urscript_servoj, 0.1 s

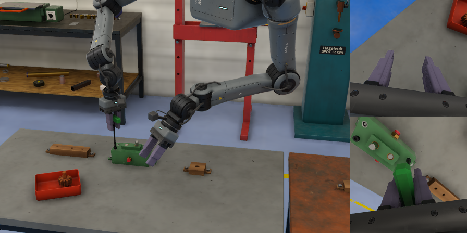R joints 52 52 -96 101 -58 -29 -142, 341 -271 159, 0 0 -100, 100 8 0, 22. L joints -23 -6 -27 104 27 -40 162, 388 54 181, 62 -11 -77, -17 -99 0, 52. Torso joints 750. Base. Camera 1119 1274 971, -52 -75 -41, -82 57 0
servoj([0.9060, 0.9026, -1.6692, 1.7682, -1.0043, -0.5072, -2.4842]) # right
rq_move(196) # right
servoj([-0.4086, -0.0979, -0.4778, 1.8092, 0.4794, -0.7067, 2.8282]) # left
rq_move(115) # left
set_torso([0.750])
set_base([0.000, 0.000, 0.0000])

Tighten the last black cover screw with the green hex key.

servoj([0.8534, 0.9075, -1.5935, 1.7658, -1.0344, -0.5241, -2.0859]) # right
rq_move(254) # right
set_base([0.000, 0.000, 0.0002])
